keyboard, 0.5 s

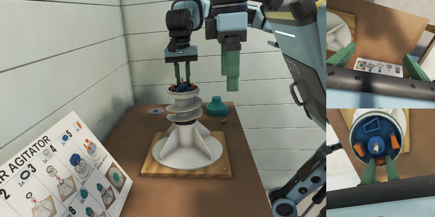R 52 226 857, 1 100 0, -99 1 15, 23. L 122 127 485, 0 100 0, -14 0 -99, 110. Base. Camera 507, -3 36 93, 100 9 0

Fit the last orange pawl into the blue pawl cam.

R> r3 z15
